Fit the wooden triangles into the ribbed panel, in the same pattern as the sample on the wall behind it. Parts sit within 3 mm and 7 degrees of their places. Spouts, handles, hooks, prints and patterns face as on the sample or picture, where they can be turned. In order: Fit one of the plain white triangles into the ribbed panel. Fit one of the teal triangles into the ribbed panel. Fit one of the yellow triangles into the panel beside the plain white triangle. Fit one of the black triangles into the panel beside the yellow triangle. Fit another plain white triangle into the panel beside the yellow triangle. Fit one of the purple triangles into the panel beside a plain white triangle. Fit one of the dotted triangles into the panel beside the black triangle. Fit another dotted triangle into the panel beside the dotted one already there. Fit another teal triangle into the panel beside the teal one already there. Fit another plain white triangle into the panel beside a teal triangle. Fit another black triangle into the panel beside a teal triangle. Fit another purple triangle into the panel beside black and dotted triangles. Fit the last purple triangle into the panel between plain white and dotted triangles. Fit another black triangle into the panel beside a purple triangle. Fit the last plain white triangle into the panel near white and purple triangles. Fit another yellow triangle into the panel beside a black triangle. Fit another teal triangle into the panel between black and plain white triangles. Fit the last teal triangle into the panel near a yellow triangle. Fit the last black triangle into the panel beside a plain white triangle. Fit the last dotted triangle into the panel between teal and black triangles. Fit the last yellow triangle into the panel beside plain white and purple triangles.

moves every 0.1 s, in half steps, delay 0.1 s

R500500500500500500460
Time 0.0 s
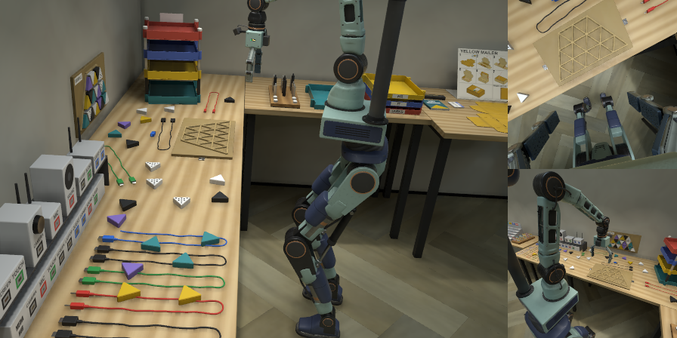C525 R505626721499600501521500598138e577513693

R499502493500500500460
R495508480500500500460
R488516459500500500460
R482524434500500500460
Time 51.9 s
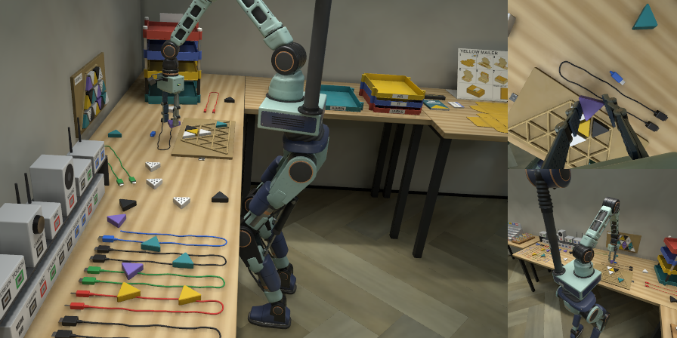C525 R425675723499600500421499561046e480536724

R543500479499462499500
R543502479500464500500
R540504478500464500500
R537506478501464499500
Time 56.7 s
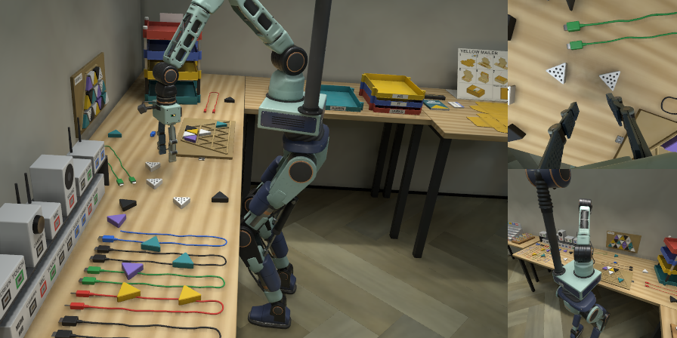C525 R432677642500600500444500583063e478539676

R484506416501536501500
R487510422500536500500
R486516430499534501500
R489522445499530501500
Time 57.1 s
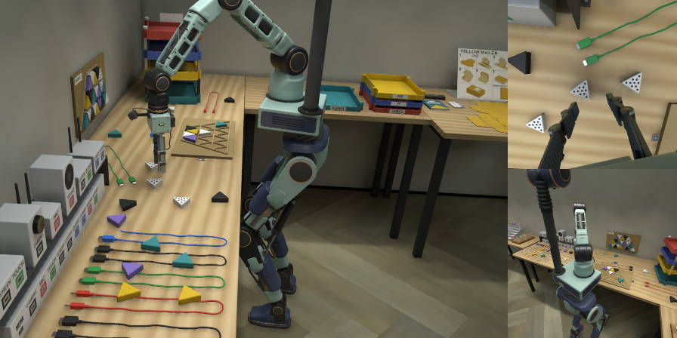C525 R429679623500600500469500595063e478546663

R494526464499524501500
R496528482499516501500
R499524493499508501500
R499516499
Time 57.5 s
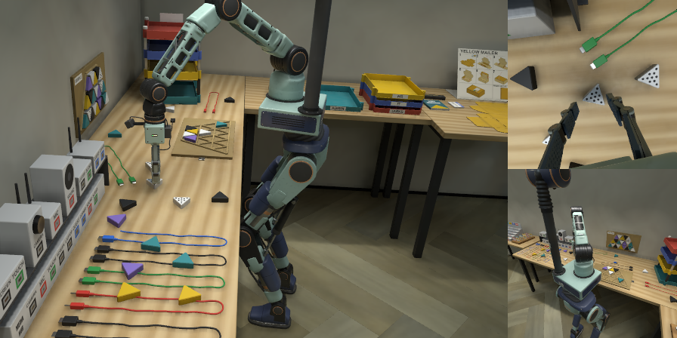C525 R428684617500600500485500599063e477552656

R500506500
R500502500500500500500
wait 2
R503508503500496500500
R503514506500494500500
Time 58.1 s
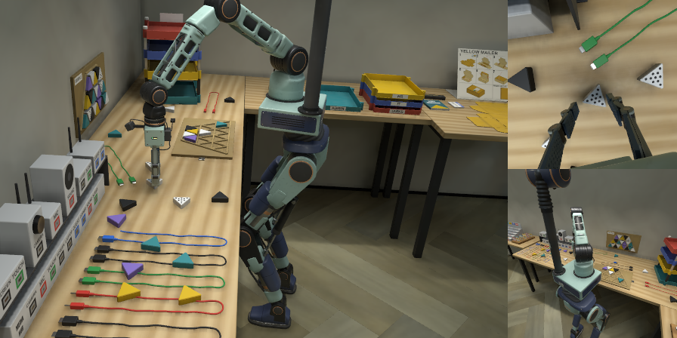C525 R428686616499600500485500599063e476554655

R501516504499494501500
R499514501
hold
R500502500
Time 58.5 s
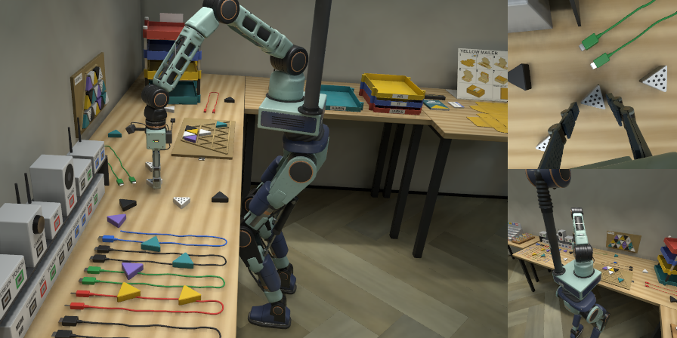C525 R428689617499600499481500598064e475555655

R500500500500500500479
hold
hold
hold
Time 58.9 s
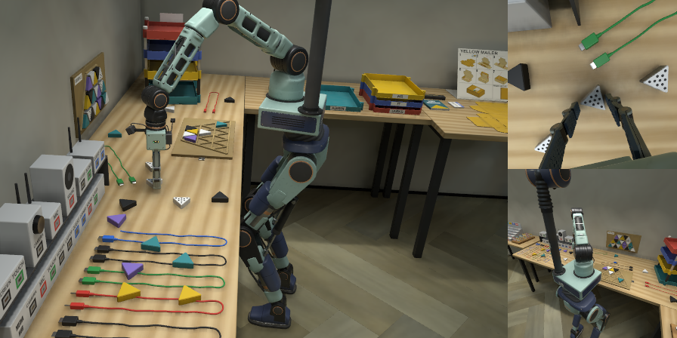C525 R428689617499600499481500598053e475555655

hold
hold
R500496500500500500495
R500486500
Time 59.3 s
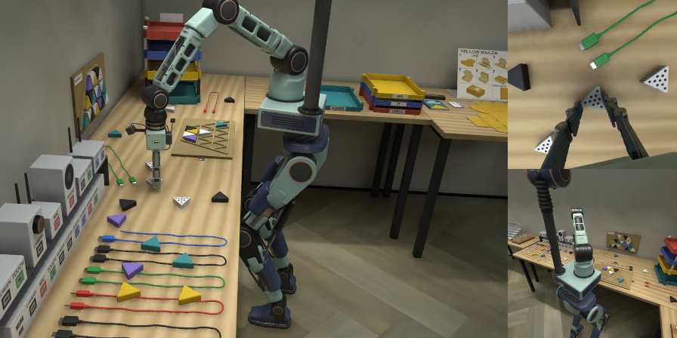C525 R428689617499600499481500598046e475555655

R500474503
R502454517
R506438536501498499500
R511444567501494499500
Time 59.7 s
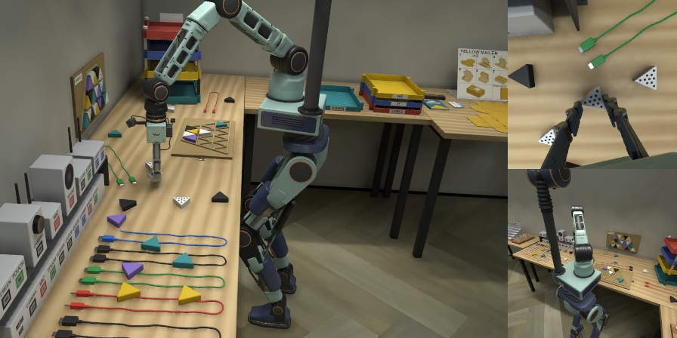C525 R428682620499600499481500598046e477551657

R514464591500492500500
R516482601500492500500
R517492605501492499500
R517498605501492499500
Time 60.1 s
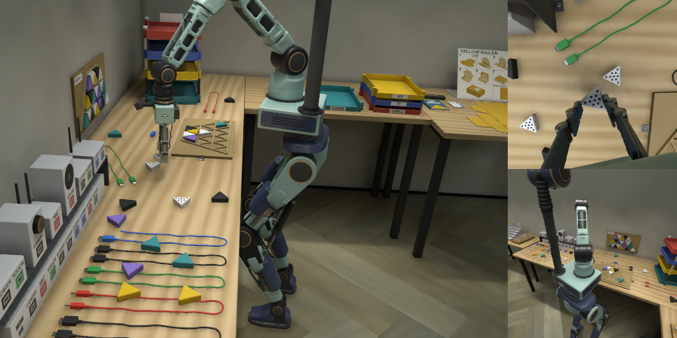C525 R432675642498600499475500597046e481537673

R515500607501492499500
R517500605501494499500
R517500605501494499500
R515500604501492499500
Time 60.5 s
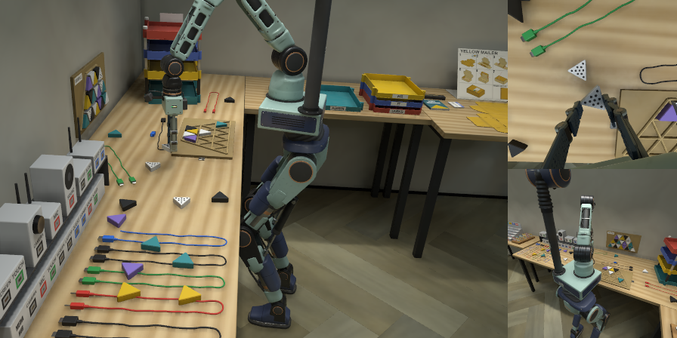C525 R436675666499600499470500595046e482532686

R517500605501492499500
R515500607501492501500
R517500608501492501500
R517500605501492499500
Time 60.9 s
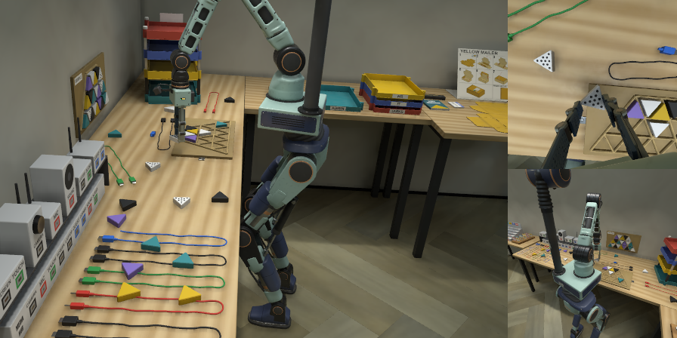C525 R439675687498600500464500593046e483530696

R517500602501492499500
R515498604501494499500
R515498604501494499500
R515500604500492500500
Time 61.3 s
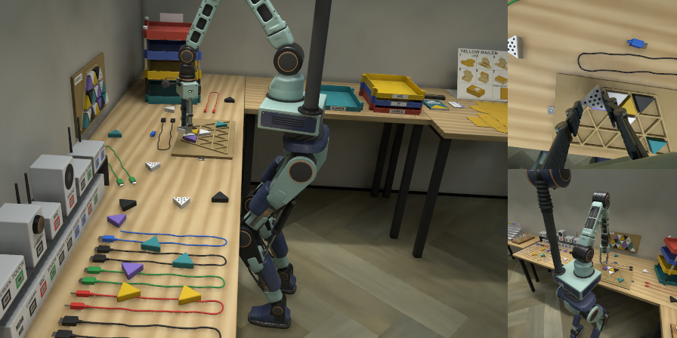C525 R442674710499600500459500591046e485528709

R515502604501492501500
R517502605501492501500
R514502602501492499500
R513508598501494499500
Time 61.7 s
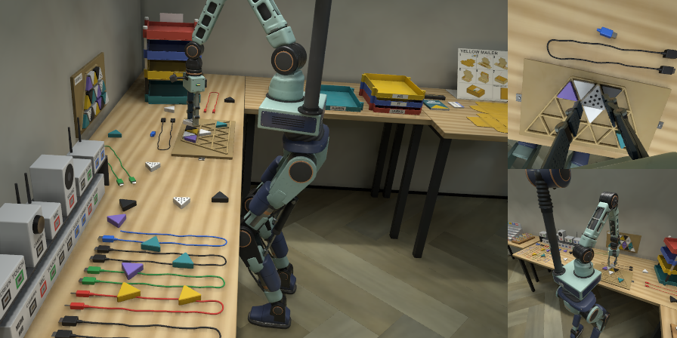C525 R446675733499600500453499588046e489528723

R512516585501494501500
R510528557
R503536530503498500500
R500532511501498499500
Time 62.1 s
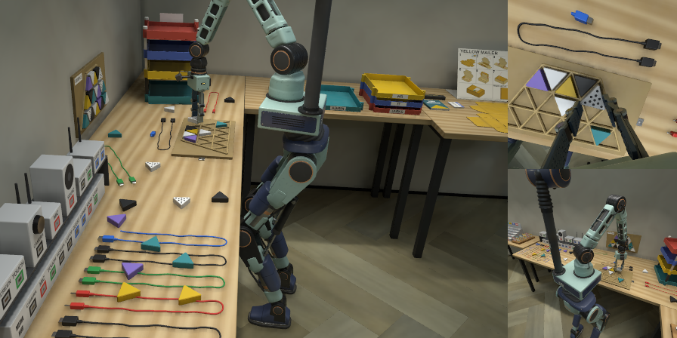C525 R449680750499600500450499587046e490532735

R500522503
hold
R500502497
hold
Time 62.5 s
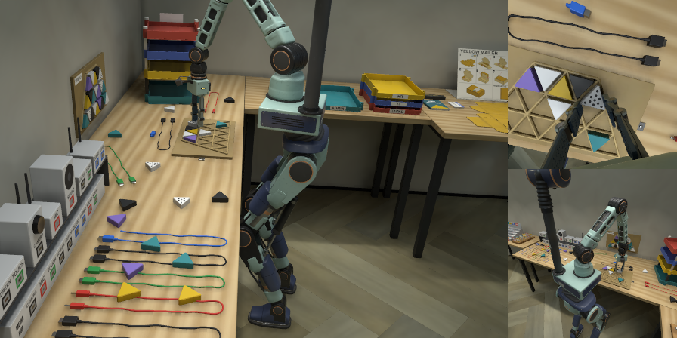C525 R449684750499600500449499586046e487535737

hold
R501506501
R501512501
R500514500
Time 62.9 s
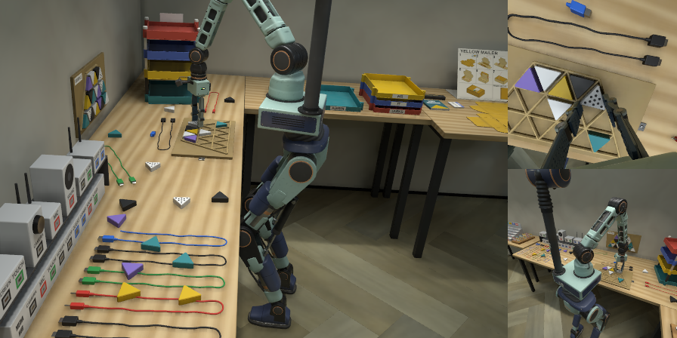C525 R449684750499600500449499586046e486536737

R499512499
R500508500
R501506499500500500510
R501502499500500500505
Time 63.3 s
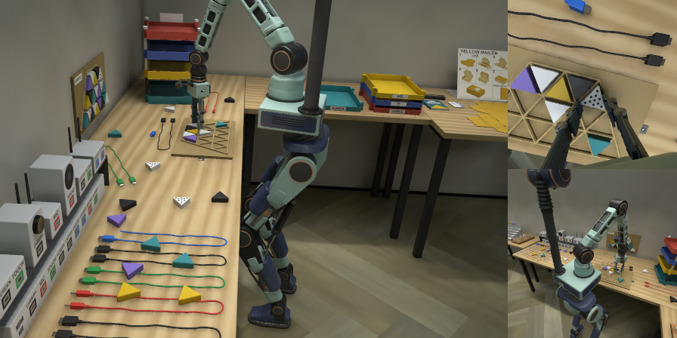C525 R449687750499600501449499586047e485537737

R500500500
hold
R500498500
R500488500
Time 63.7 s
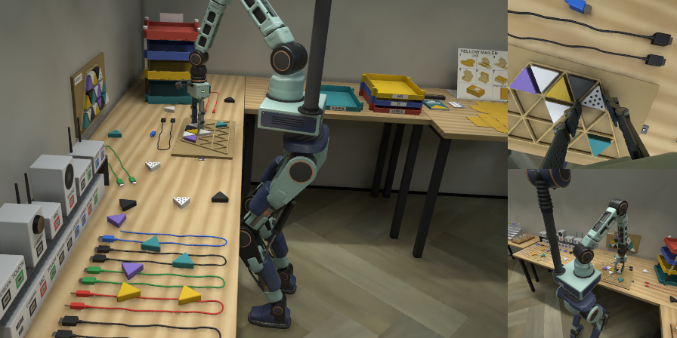C525 R449687750499600501449499586052e484537737

R499474496500500500512
R494462473500502500500
R485460446500506500500
R477470420500508500500
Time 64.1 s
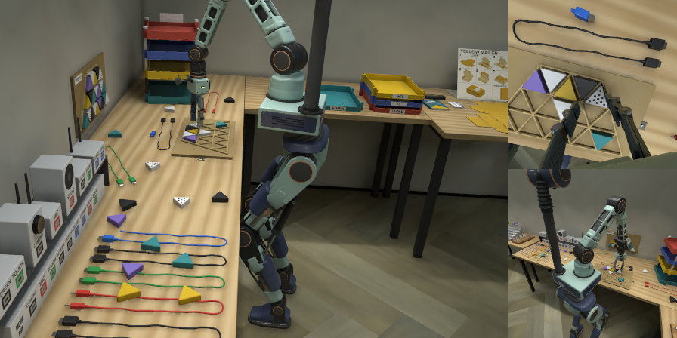C525 R448680746499600501450499587063e487534735

R472484403500512500500
R472494397500514500500
R470498396500514500500
R470500399499512499500
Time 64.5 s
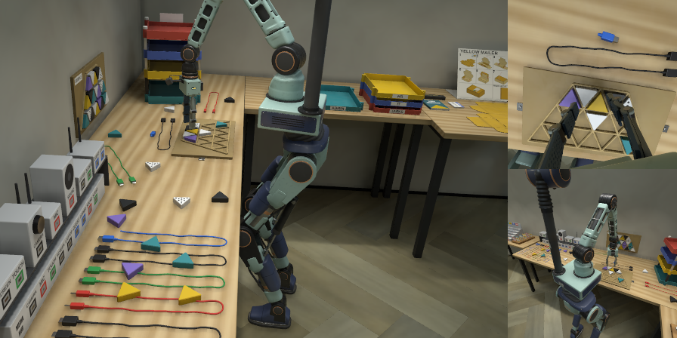C525 R441677722499600501460498592063e484530717

R470500399499512499500
R472502397500514500500
R472502397499514501500
R472500397499514501500
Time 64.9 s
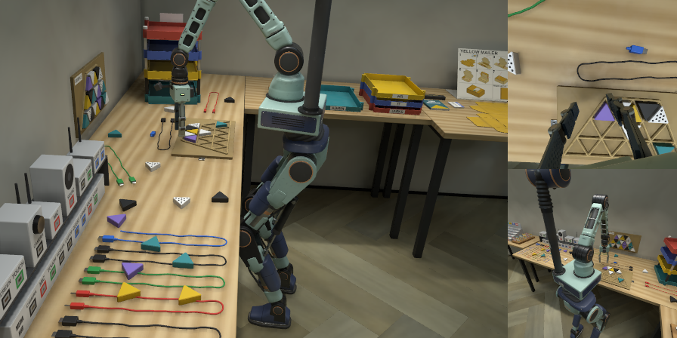C525 R434677699499600501469499595063e479532703

R470500399500514500500
R469500397500514500500
R469500397499512501500
R470502396499512501500
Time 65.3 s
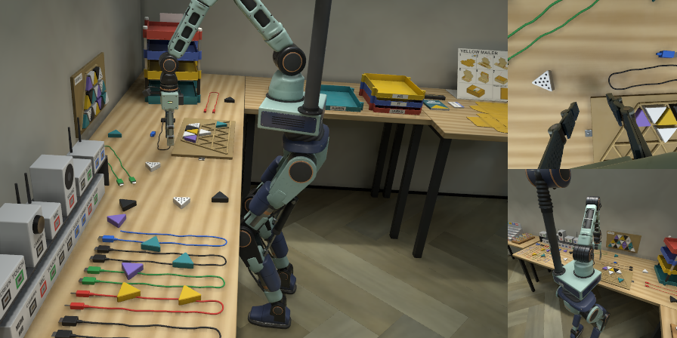C525 R428677679499600501479499598063e477535692

R470504399499514501500
R473510407499514501500
R477518417499514501500
R482528437500512500500
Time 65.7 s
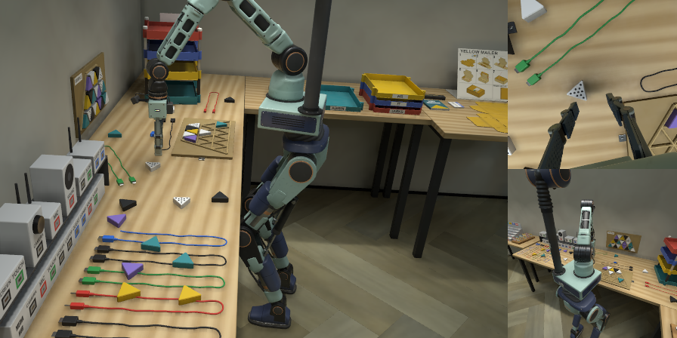C525 R422679657499600501489499599063e475540679

R490534460500508500500
R493530481499504501500
R499520496499502501500
R500510500
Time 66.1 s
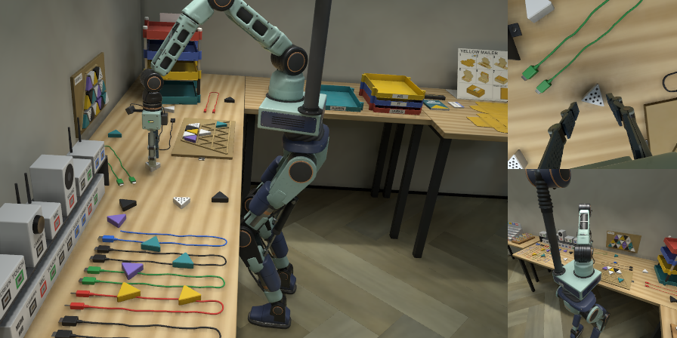C525 R420685649499600501494499600063e472547672

hold
hold
hold
R499508501499500501500
R499516501
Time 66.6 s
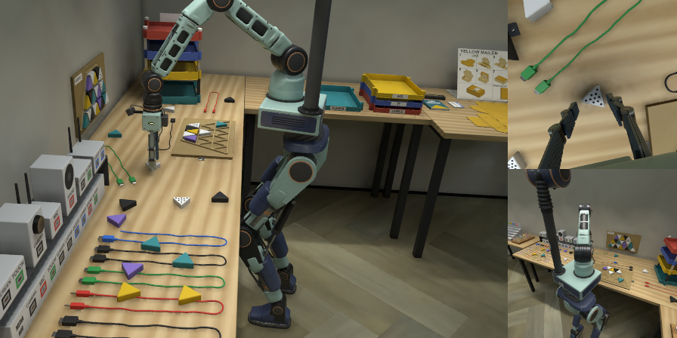C525 R420686649499600500495499600063e471548671

R501516501499502499500
R500512500
hold
R500502500
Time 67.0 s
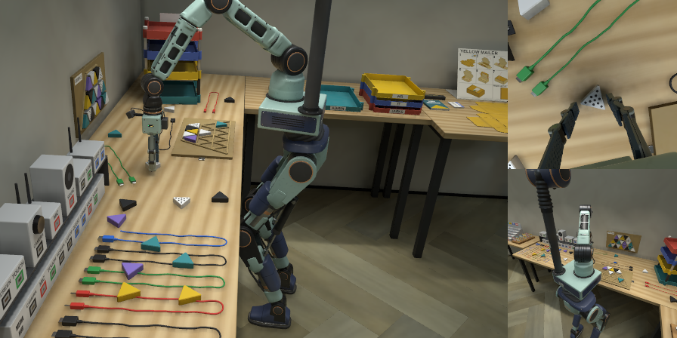C525 R420689650499600499495500600063e469550672

R500500500499500501479
hold
hold
hold
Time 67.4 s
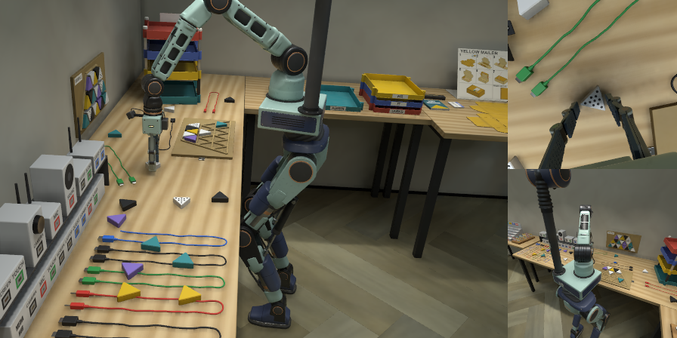C525 R420689650499600499496501600049e469550672

hold
hold
R500498500501500499495
R500486500
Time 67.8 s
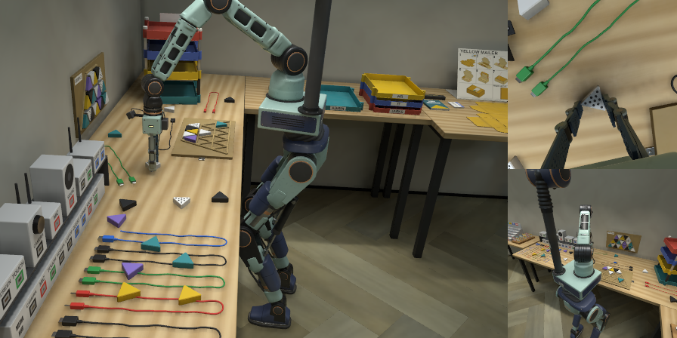C525 R420689650499600499496501600046e469550672

R501470504
R508450520500502500500
R514436541500506500500
R526446569500512500500
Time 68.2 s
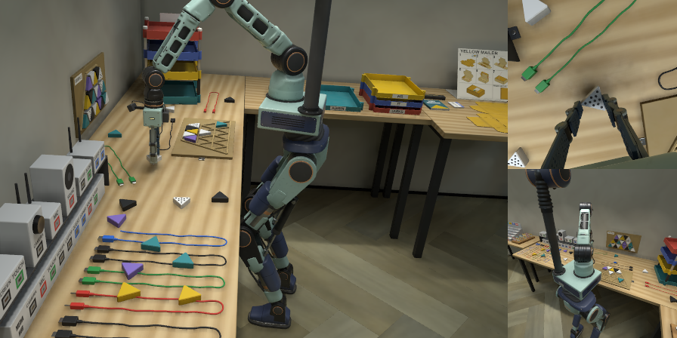C525 R421681653499600499497501600046e472545674

R534466592500514500500
R538484602500516500500
R540494603501518499500
R541500604501516499500
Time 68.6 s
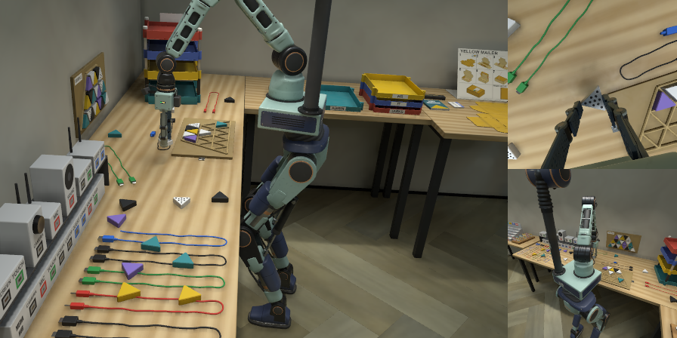C525 R430674676498600499510501599046e481533687

R540500603501516499500
R540500603501518499500
R540500603501518499500
R539500606501516499500
